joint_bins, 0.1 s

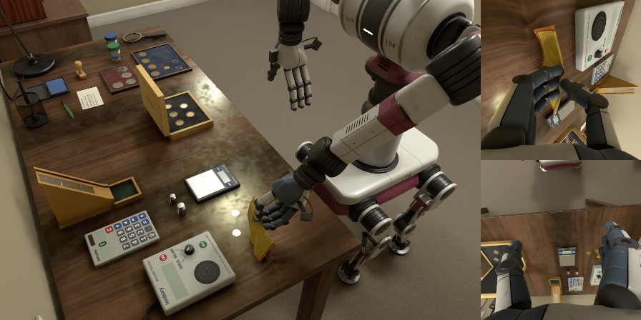R joints 155 4 44 109 -35 -51 -29, 460 -21 248, 0 0 -100, 0 100 0, 126, tips 0 -75 145, 23 74 147, 0 74 147, -23 74 147. L joints 127 28 23 103 24 21 114, 681 221 80, 62 -18 -76, 73 -21 65, 0, tips 0 8 143, 23 -7 145, 0 -9 146, -23 -7 145. Torso joints 163. Camera 1033 740 889, -35 -63 -70, -87 49 0

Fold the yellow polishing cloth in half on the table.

128 128 128 128 128 128 128 255 128 128 128 128 128 128 128 128 128 128 128 128 124 138 133 135 117 138 128 0 128 128 128 128 128 128 128 128 128 128 128 128 128
